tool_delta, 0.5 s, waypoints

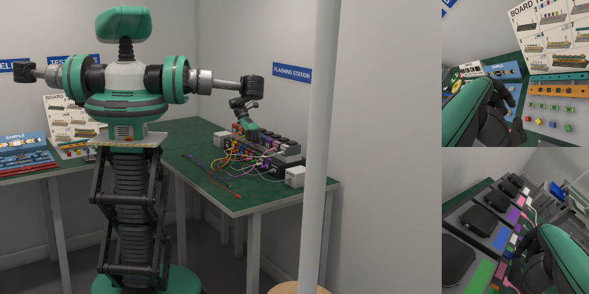R 161 654 1961, 8 100 -3, 53 -6 -85, 0, tips 17 41 106, 19 55 108, 7 44 66, -10 42 59, -22 41 53. L -692 516 2125, -1 100 -1, 93 0 -36, 8, tips 18 -31 107, 18 -64 108, 6 -44 75, -10 -40 66, -21 -39 59. Base. Camera 763, 0 32 95, 100 0 0

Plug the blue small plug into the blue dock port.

R503499500499500500508t500491501i499509500m500500508r500499507l501498506 L501500500500500500501t500500500i500500500m500500500r500500500l500500500
